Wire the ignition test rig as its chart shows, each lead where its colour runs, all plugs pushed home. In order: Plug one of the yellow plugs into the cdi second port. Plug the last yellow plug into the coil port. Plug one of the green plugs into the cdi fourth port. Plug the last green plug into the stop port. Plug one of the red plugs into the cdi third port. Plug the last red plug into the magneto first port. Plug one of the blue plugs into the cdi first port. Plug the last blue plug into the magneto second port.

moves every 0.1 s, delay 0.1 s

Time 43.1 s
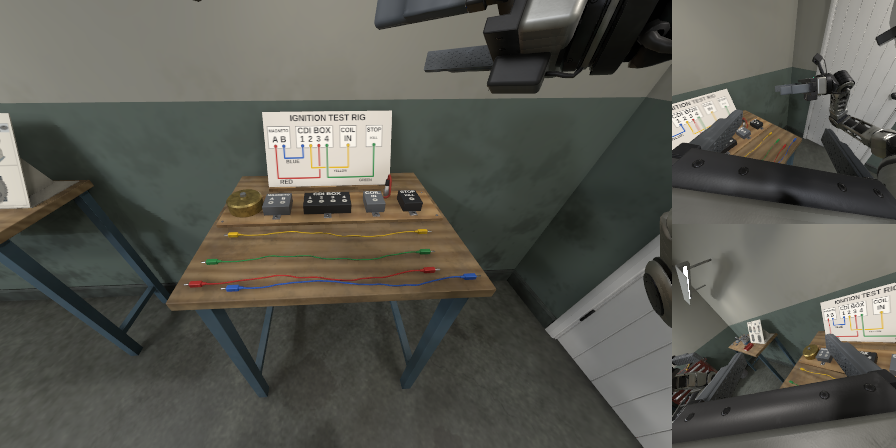C539 R521499327425510565564531570110e605552286 L483492292579518558556517419110e387529279 E501539

hold
R500497500 L500497500
R500491500e500491500 L500491500e500491500
R500483500e500483500 L500483500e500483500
R500477500e499477501 L500477499e501477501
R500475500e499476502 L500475500e502476502
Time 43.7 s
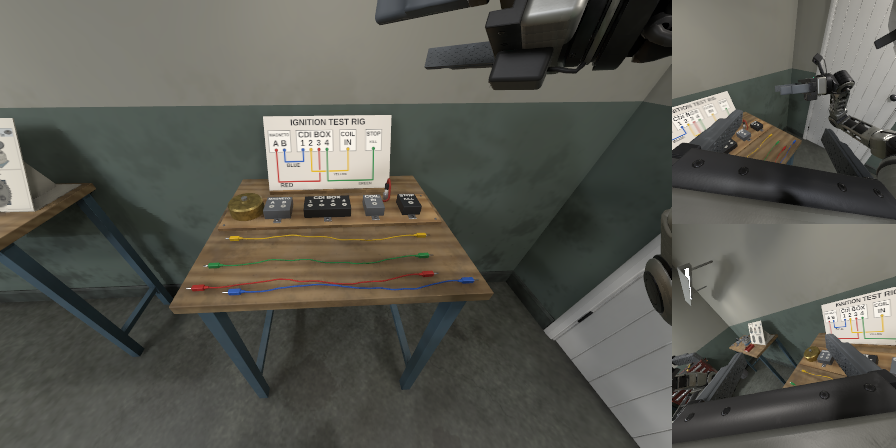C539 R522499327425510565564531570110e605553287 L483491292579518558556517419110e388529279 E501539

R500478500e500478501 L500478501e501478501
R500481500e500481500 L500481500e500481500
R500481500e500481500 L500481500e499481499
R500484500e501484498 L500484500e498483498
R500492500e502490497 L500492500e498490497
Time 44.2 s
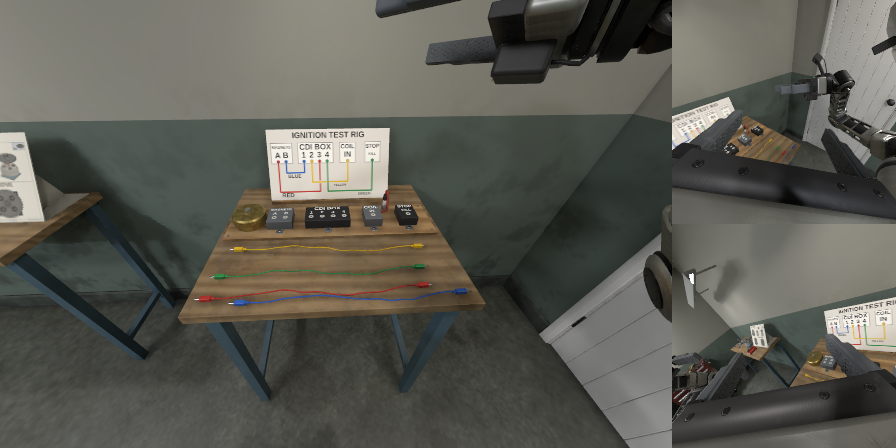C539 R521498327425510565564531570110e605552287 L483490292579518558556517419110e388528279 E501539

Re501497498
L500500500
hold
hold
hold
B500500503
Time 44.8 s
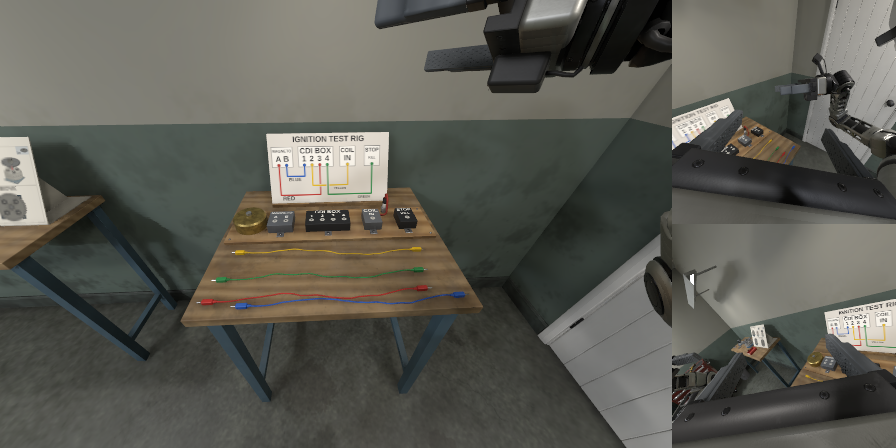C539 R521499327425510565564531570110e605552286 L483492292579518558556517419110e387528278 E501539

B500500509
B500500518
B500500526
R499500500 L499500500 B500500534
B500500542
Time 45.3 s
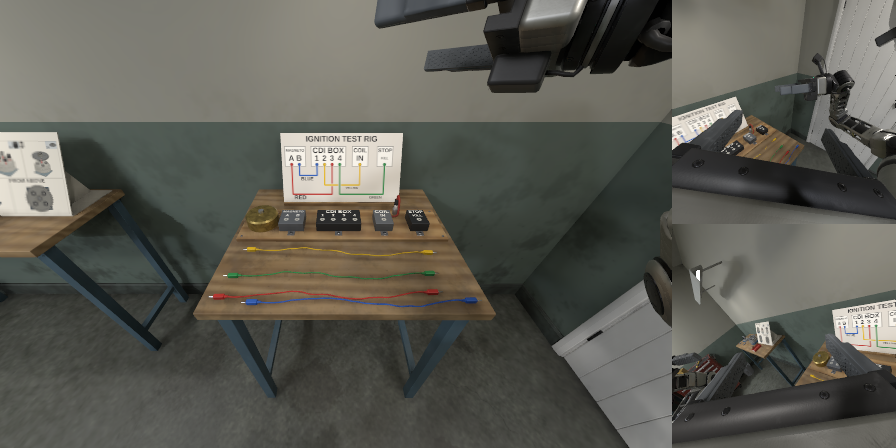C539 R521499327425510565564531570110e606552285 L483492292579518558556517419110e388528280 E501539

B500500549
B500500555
B500500561
R499499500 B500500567
B500500571
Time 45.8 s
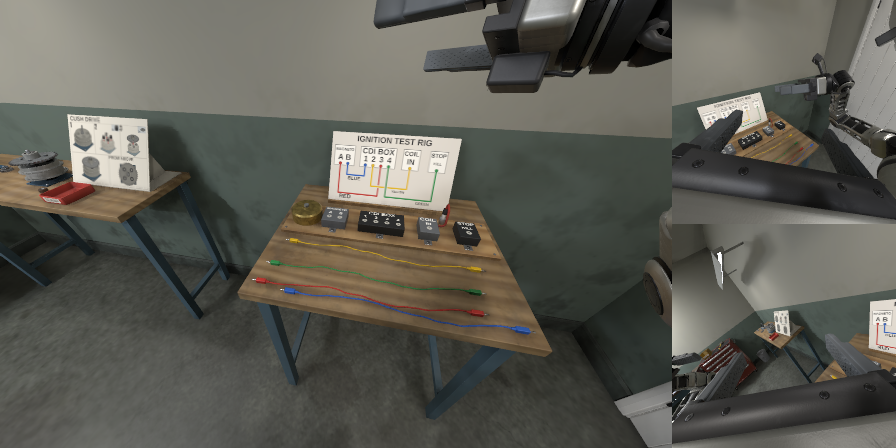C539 R521499327425510565564531570110e607552284 L483492292579518558556517419110e389528281 E501539

L499500500 B500500574
B500500577
B500500579
B500500580
B500500580
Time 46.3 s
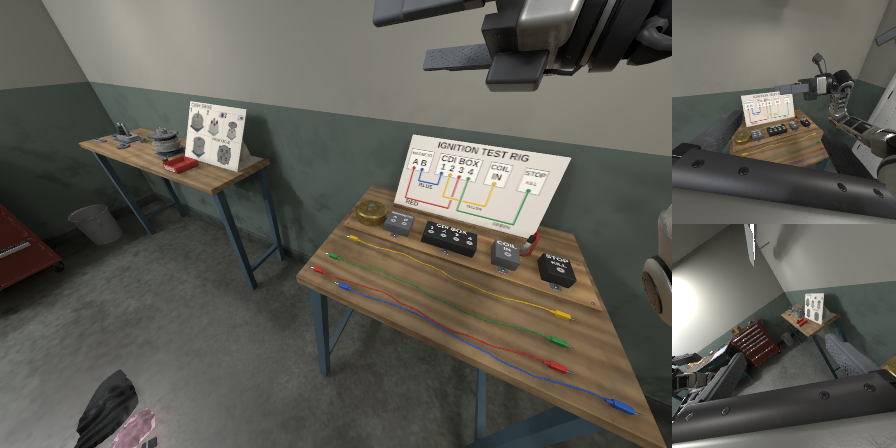C539 R521499327425510565564531570110e607552283 L483492292579518558556517419110e389528282 E501539

B500500580
B500500578
B500500575
B500500571
B500500567
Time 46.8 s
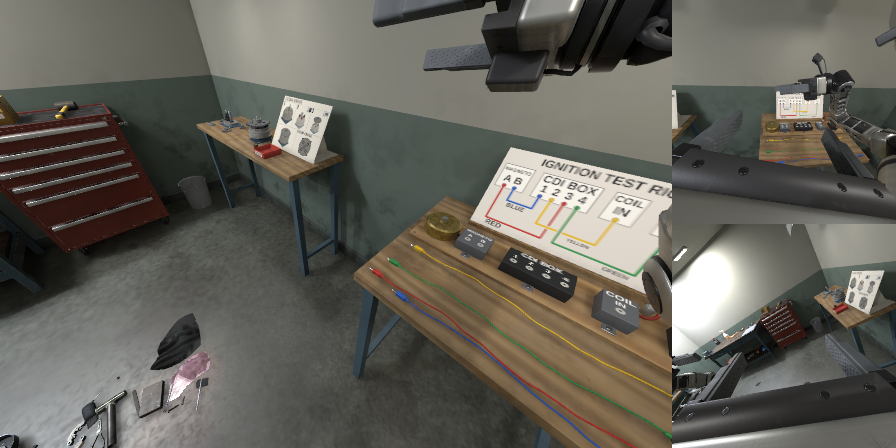C539 R521499327425510565564531570110e607552284 L483492292579518558556517419110e389528281 E501539

B500500563
B500500557
B500500550
B500500543
R501500500 L501500500 B500500536
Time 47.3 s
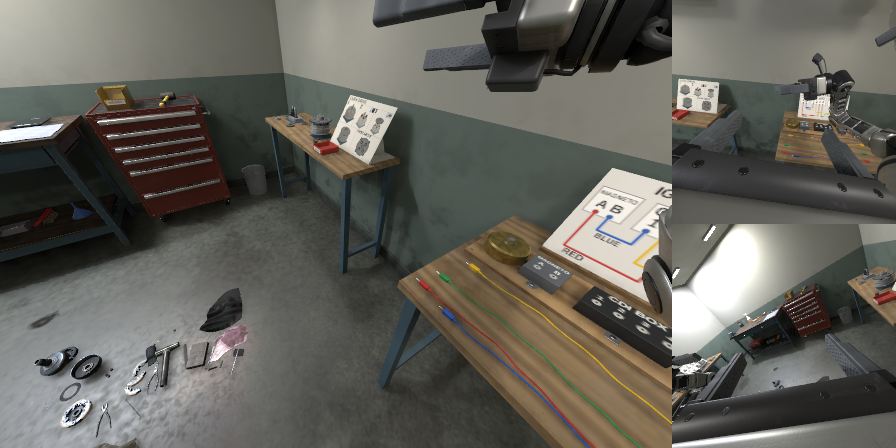C539 R521499327425510565564531570110e606552285 L483492292579518558556517419110e388528280 E501539

B500500529
B500500521
B500500512
R501500500 L501500500 B502500504
B509500500
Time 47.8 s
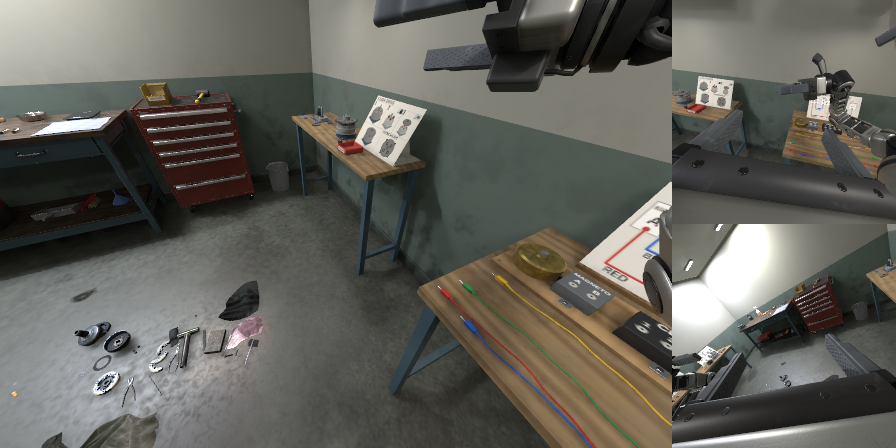C539 R521499327425510565564531570110e605552286 L483492292579518558556517419110e387528278 E501539

R501501500 B521500499
B535500500
B546500500
B554500500
B559500500
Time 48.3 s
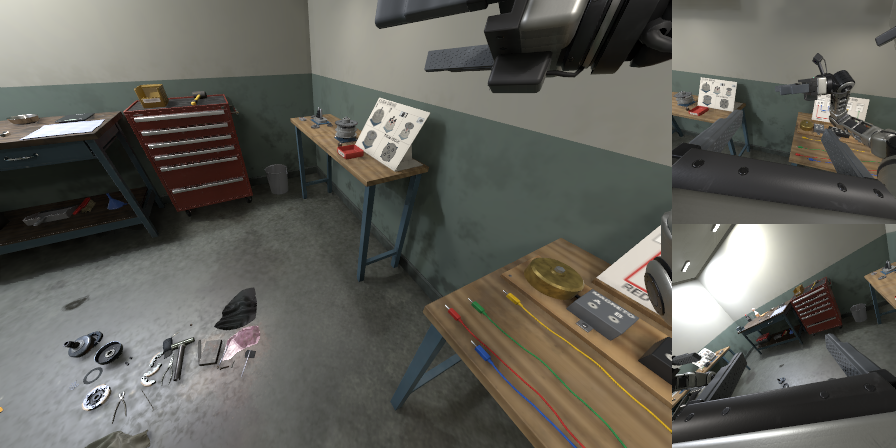C539 R521499327425510565564531570110e605552283 L483492292579518558556517419110e387528275 E501539

B560500500
B558500500
B554500500
R500499499 B546500500
B536500500
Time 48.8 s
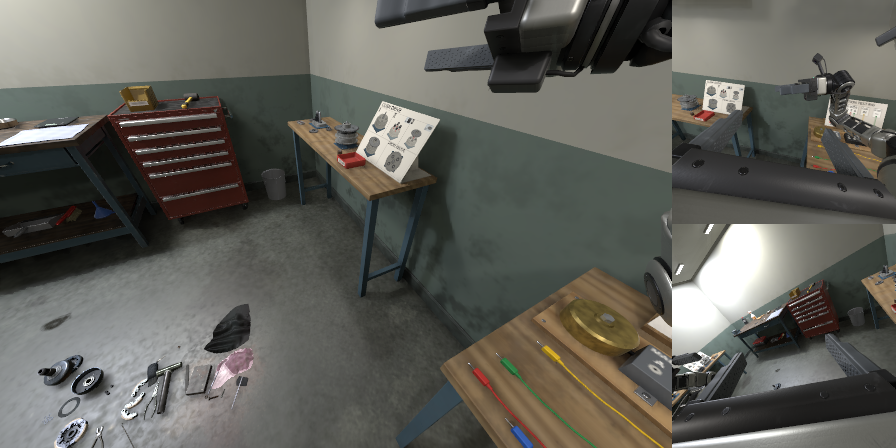C539 R521499327425510565564531570110e605552283 L483492292579518558556516419110e387528275 E501539

B523500500
B510500500
B502500496
B499500487
B499500476
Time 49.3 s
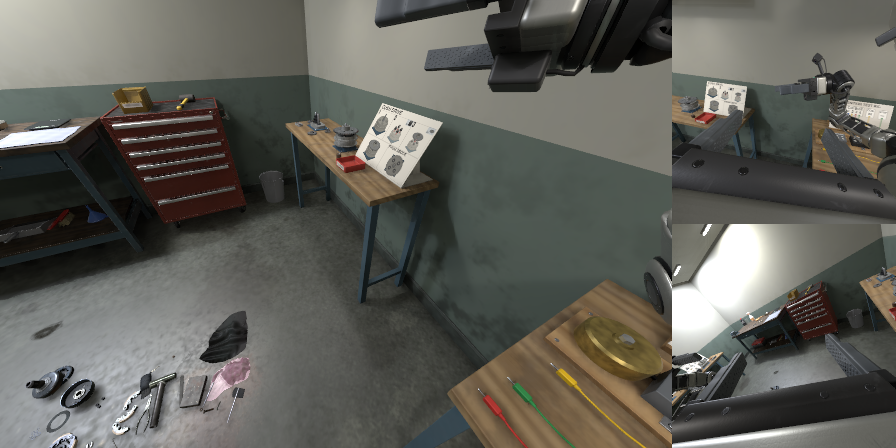C539 R521499327425510565564531570110e605552287 L483492292579518558556517419110e387528278 E501539

B500500466
R501500500 B501500457
R501500500 B501500448
B500500440
L501500500 B500500434
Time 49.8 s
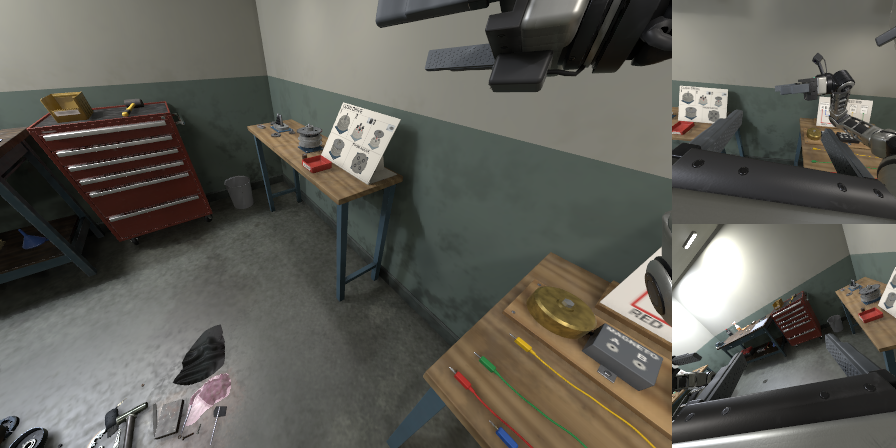C539 R522499327425510565564531570110e604552289 L483492292579518558556517419110e386528276 E501539

B500500429
R501500500 B500500425
B500500423
B500500423
B500500424
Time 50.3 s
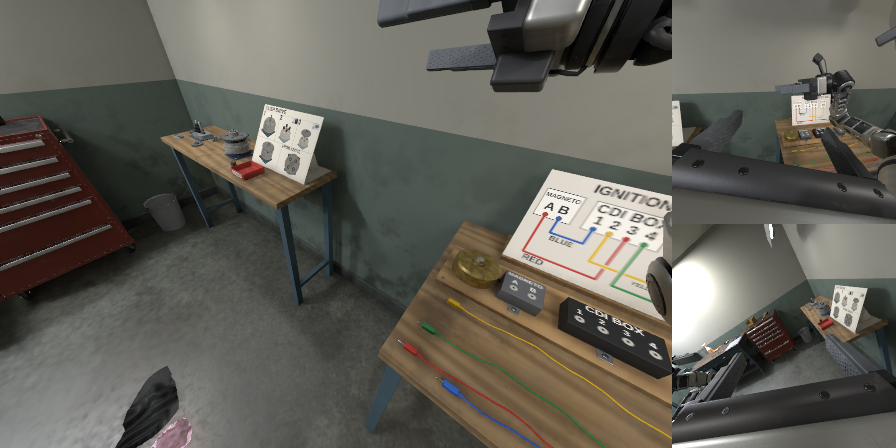C539 R522499327425510565564531570110e603552289 L483492292579518558556517419110e386528275 E501539

L500500500 B500500426
B500500430
B500500435
R499500500 B500500442
B500500450
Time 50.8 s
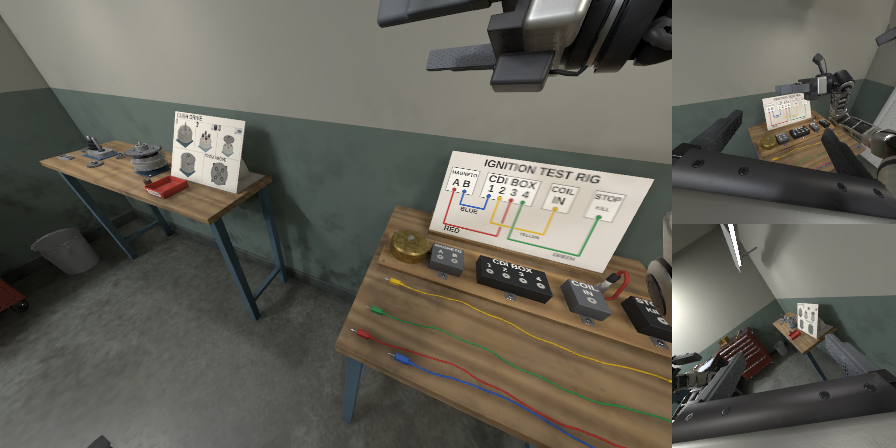C539 R522499327425510565564531570110e604552288 L483492292579518558556517419110e386528276 E501539

B500500459
R499500500 B500500469
L499500500 B500500479
B500500489
R499500500
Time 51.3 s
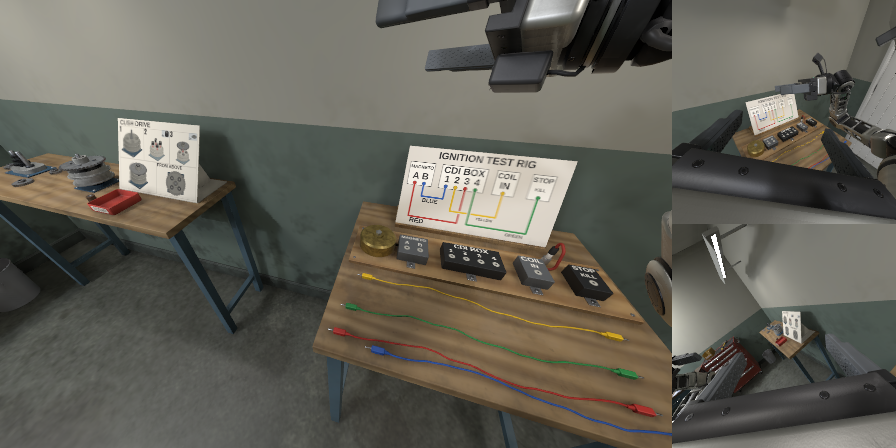C539 R522499327425510565564531570110e605552287 L483492292579518558556517419110e387528278 E501539

hold
hold
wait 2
E490502
E465505
E432510
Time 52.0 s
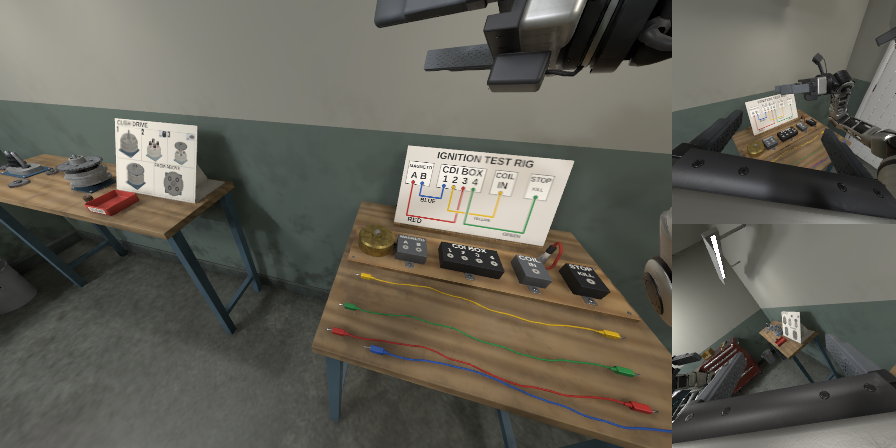C539 R521499327424510564564531570110e605552287 L483492292579518559557517419110e387528277 E500539

E402515
E386518
E386518
E405515
E438509
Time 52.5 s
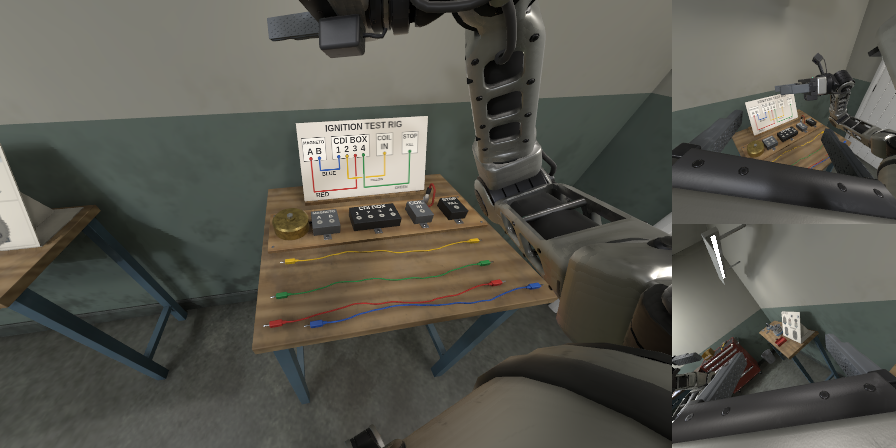C543 R473498325403510521523531592110e566550329 L456490276542518589588517456110e378527218 E472543

hold
hold
hold
hold
hold
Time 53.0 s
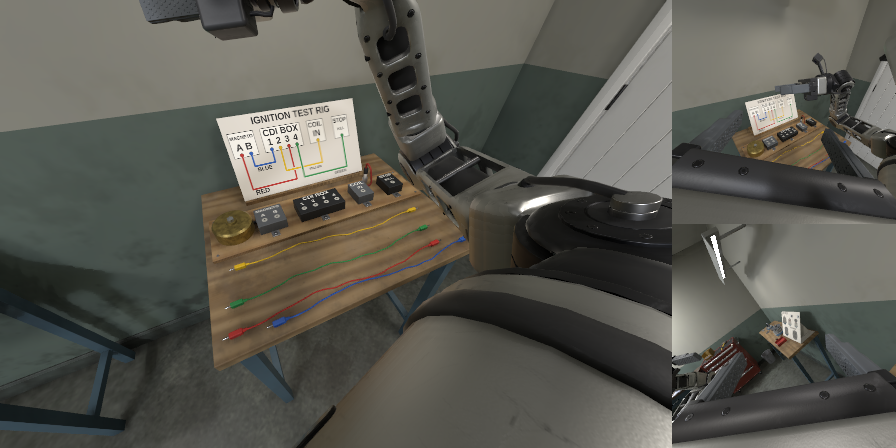C545 R453497317400510500503531595110e543550341 L447490265521518596596517476110e384526192 E460545

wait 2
R499502501499500500500
R498506503494500498500
R496513506488501495500e504503500
R493522510481502493500e508503499
R491531514474503491500e510505498
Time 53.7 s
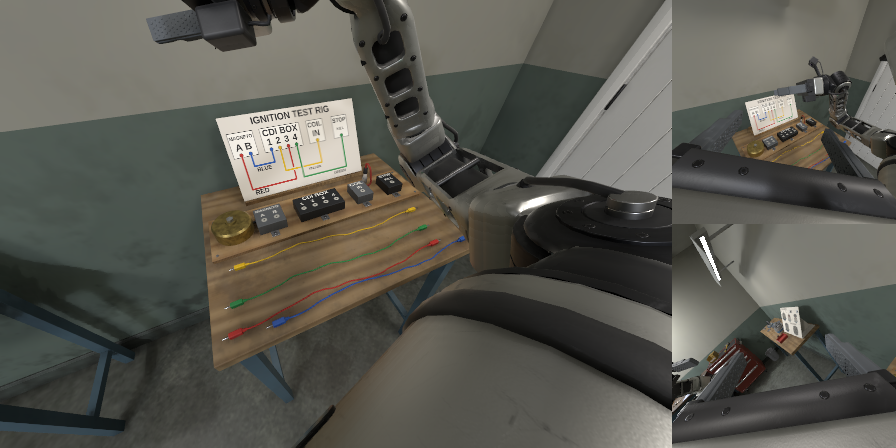C545 R452501319401515499505543590110e544551341 L447490265521518596596517476110e384526192 E460545

R491539516468505489500e510507497
R492545518464507487500e512508497
R494552519460510485500e515506497
R496558519456512483500e515507496
R500562519454515482500e516508495
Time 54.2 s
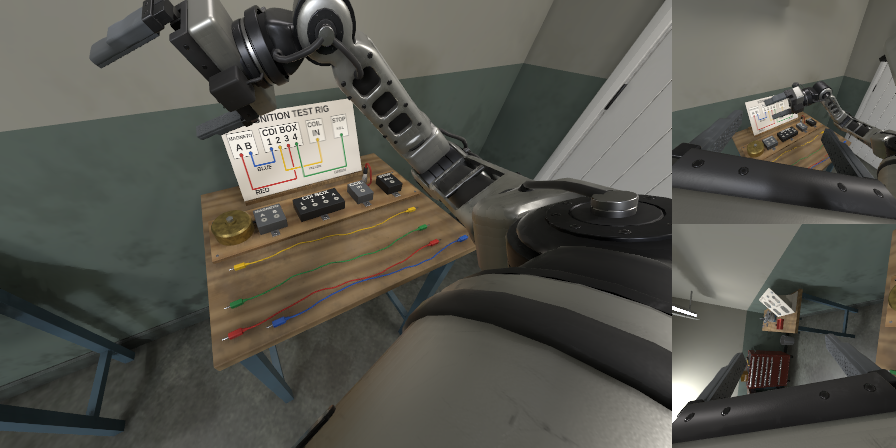C545 R447526328407536494531586541110e550554339 L447489265521518596596517476110e384526192 E460545

R504564518453518481500e517507495
R507565516454520481500e517506495
R511564514456522481500e516506494
R514562512459523481500e516505494
R517558509462523482500e515505494
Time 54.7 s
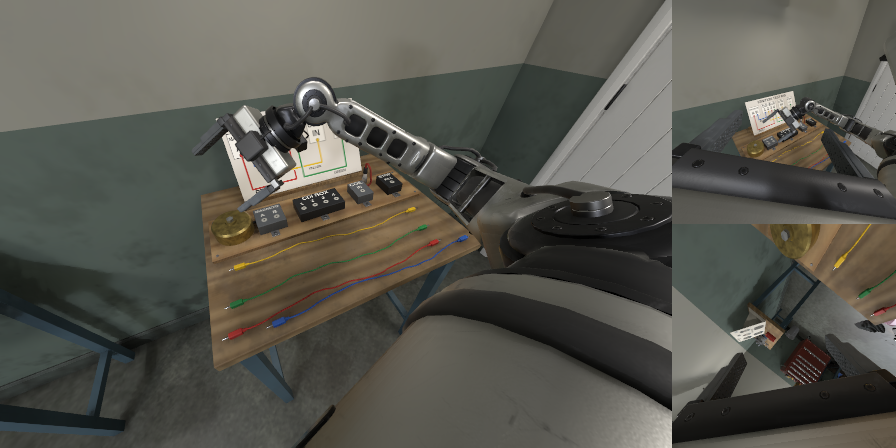C545 R451562337420558484557565449110e559559336 L447490265521518596596517476110e384526192 E460545

R518552507467522483500e514503495
R517544506472520485500e511501496
R516536505477517488500e509501496
R513528502483513490500e507501497
R510519501489509493500e505500498
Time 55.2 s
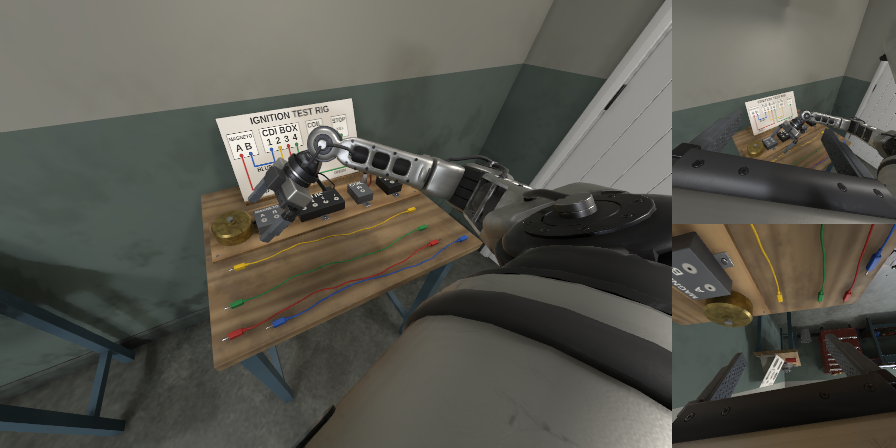C545 R460587341431568477539509408110e567560333 L447490265521518596596517476110e384526192 E460545

R505509501494505496500
hold
R500501500
hold
hold
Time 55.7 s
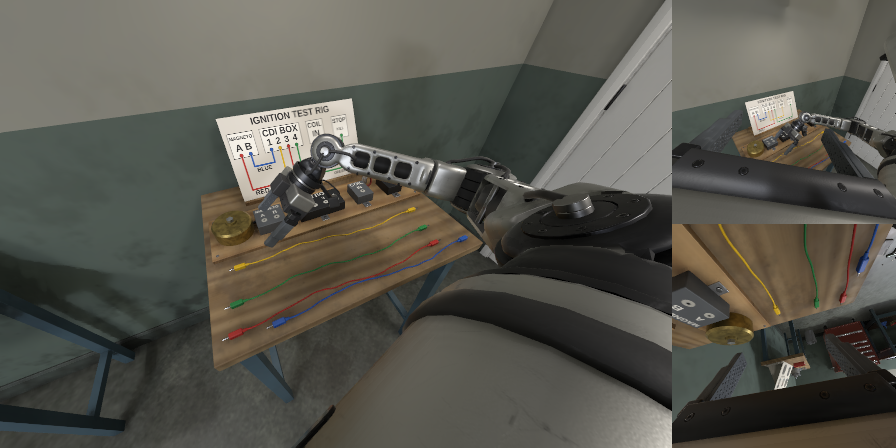C545 R462591341433570476533500406110e568561333 L447490265521518596596517476110e384526192 E460545

R493507498500500500460
R485515497500499500460
R478522495500499501460
R474528495501500501460
R472531494501500500460
